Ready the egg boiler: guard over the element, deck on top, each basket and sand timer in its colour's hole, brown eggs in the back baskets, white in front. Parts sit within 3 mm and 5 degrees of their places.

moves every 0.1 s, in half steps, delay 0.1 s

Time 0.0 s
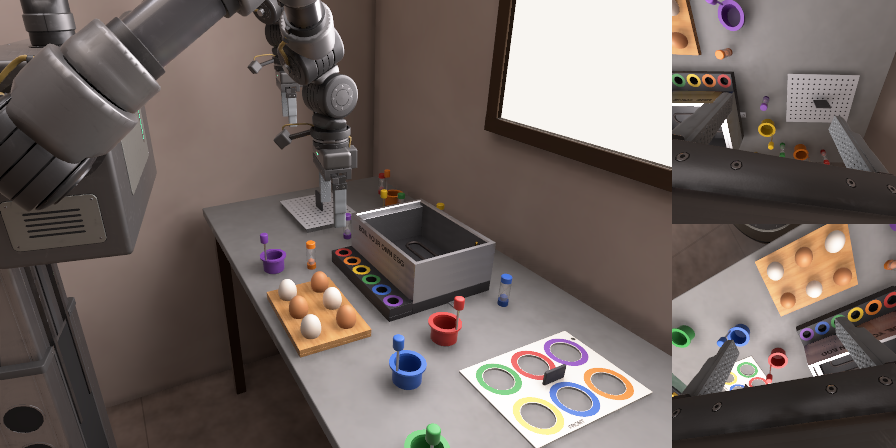C525 R496593461500600500477500597110e486481412 L467576572500600500477500597110e409485581

hold
B500500506
B500500521
L498500500 B500500540
R497500505 L495500505 B500500554
B500500559
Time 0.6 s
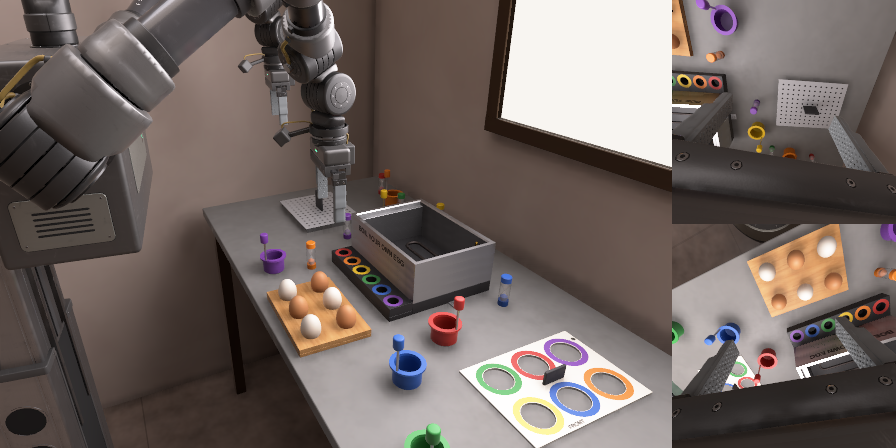C525 R493593474500600500465500594110e488481422 L450575581500600500465500594110e395485583

B500500555
B500500540
B500500520
R505500493 L507498493 B506500505
R505500493 L509498492 B518500498
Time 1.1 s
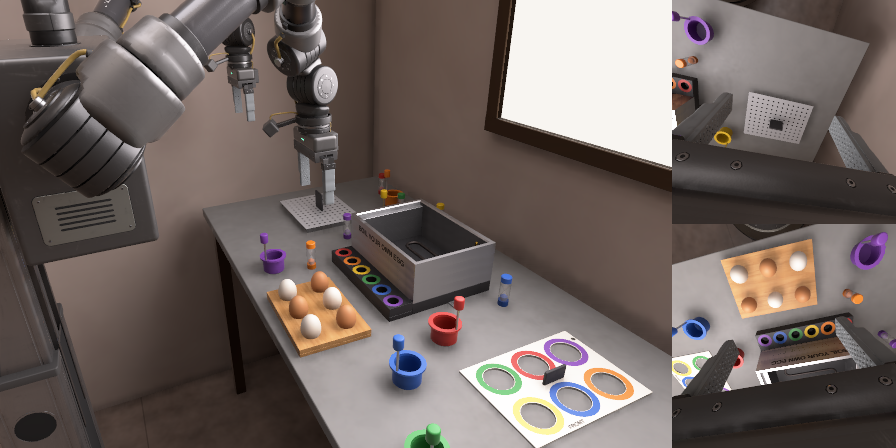C525 R488592485500600500456500590110e490481436 L435575588500600500456500590110e377485584

L508500499 B534500498
B547500500
B556500500
B560500500
B559500500
